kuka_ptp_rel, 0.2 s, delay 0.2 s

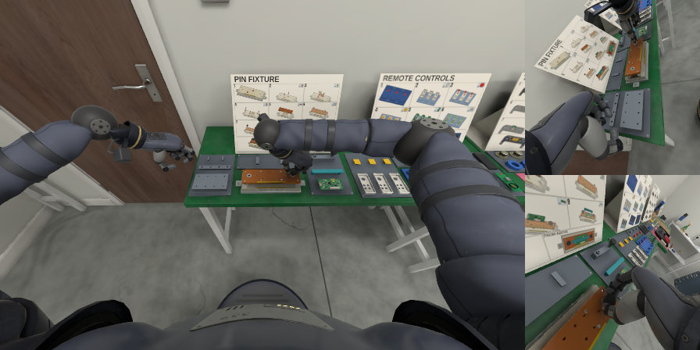R joints 85 19 -96 98 65 -115 149, 512 -107 879, 1 1 -100, 30 -95 0, 17, tips 18 31 124, 23 62 125, 7 63 124, -10 43 56, -22 42 51. L joints 63 70 -62 111 94 -60 -19, 493 263 924, 0 -1 -100, -58 81 -1, 11, tips 18 -28 106, 17 -66 108, 7 -43 74, -10 -40 66, -21 -39 59. Torso joints 643. Base. Head 0 52. Camera 126 2 1347, 61 0 -79, 0 -100 0

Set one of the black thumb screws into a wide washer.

R: PTP_REL {A1 -0.01, A2 -0.33, A3 -0.03, A4 -0.42, A5 0.14, A6 -0.27, A7 0.43}
R: GRIP(1.6)
R: SET_thumb({thumb_x -0.4, thumb_y -4.2, thumb_z 1.5})
R: SET_index({index_x 0.3, index_y 2.0, index_z 1.0})
R: SET_middle({middle_x 0.2, middle_y 1.3, middle_z 1.0})
L: PTP_REL {A1 0.00, A2 0.04, A3 0.02, A4 -0.05, A5 0.10, A6 0.00, A7 -0.10}
L: GRIP(11.6)
